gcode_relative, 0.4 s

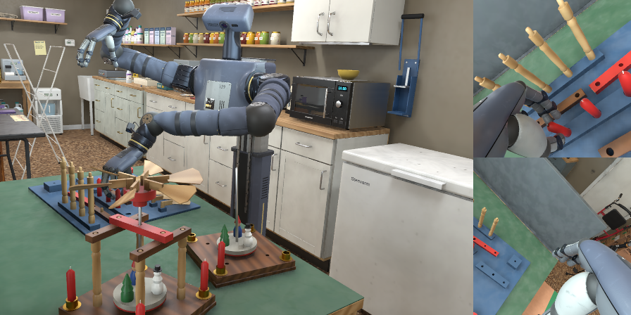R 461 -229 412, 0 0 -100, 100 0 0, 96, tips 15 -12 123, 21 106 124, 4 106 125, -13 107 122, -28 104 102. L 607 86 65, 0 0 -100, -99 13 0, 19, tips 15 -30 125, 23 -65 125, 6 -64 125, -10 -41 66, -21 -39 60. Base. Camera 1236 1057 466, -74 -63 -24, -66 75 5

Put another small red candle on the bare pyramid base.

T2 G91 G1 X0.6 Y-0.4 Z-0.5 A0.0 B0.0 C0.0 S5.6
T2 M100 (thumb) 0.2 -6.2 0.1
T2 M100 (index) 0.0 5.2 0.1
T2 M100 (middle) 0.0 6.3 0.1
